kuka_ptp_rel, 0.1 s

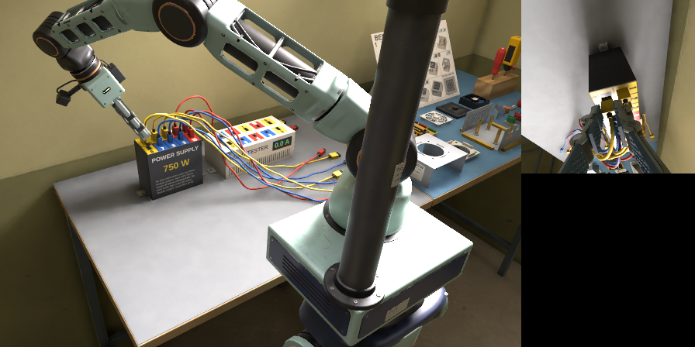R joints -44 55 -22 61 -8 81 120, 569 207 198, 0 -50 -87, 100 1 -1, 20. Torso joints 439. Base. Camera -370 523 717, 67 -49 -55, -56 -82 4

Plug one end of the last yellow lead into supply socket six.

PTP_REL {A1 0.01, A2 0.08, A3 0.00, A4 0.56, A5 0.02, A6 -0.62, A7 0.09}
GRIP(0.0)
